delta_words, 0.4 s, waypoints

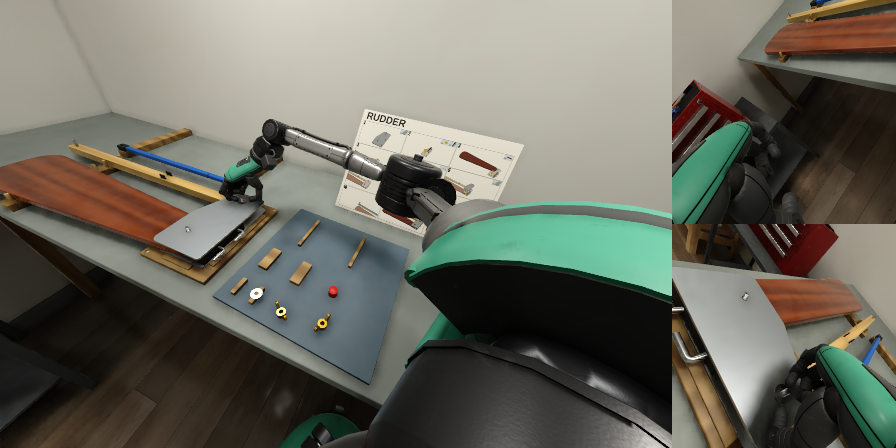R -224 395 518, -3 100 1, -99 -3 -14, 14, tips 17 27 107, 17 68 108, 6 43 74, -10 41 66, -22 40 59. L -507 288 38, 0 100 0, 71 0 -71, 28, tips 16 -17 107, 16 -76 108, 6 -43 74, -10 -40 66, -22 -39 60. Base. Head -46 36. Camera 439, 6 66 75, 100 -9 0

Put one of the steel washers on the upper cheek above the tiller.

R left 3 tipaway 0 open 1t500499500i500500500m500500499r500500499l501500500 L right 0 tipaway 0 open 1t500500500i500501500m500500500r500500500l500500500 B500500500
